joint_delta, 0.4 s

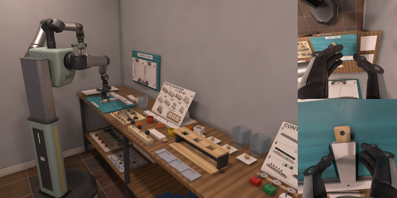R joints 85 -2 -125 51 -57 16 91, 632 -34 856, 4 1 -100, 51 86 3, 68, tips 0 -44 145, 23 43 146, 0 42 147, -23 43 147. L joints 141 17 -134 82 -75 51 13, 577 188 1285, -1 -1 -100, 64 77 -1, 26, tips 0 24 145, 23 -19 147, 0 -19 147, -23 -19 147. Torso joints 828. Base. Camera -1188 -1413 1619, 85 42 -32, 44 -90 0

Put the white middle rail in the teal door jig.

R505509504514495496503515t500485499i500500500m500500500r500500500 L497502499509508484494493t500496500i500500500m500500500r500500500 B500500500
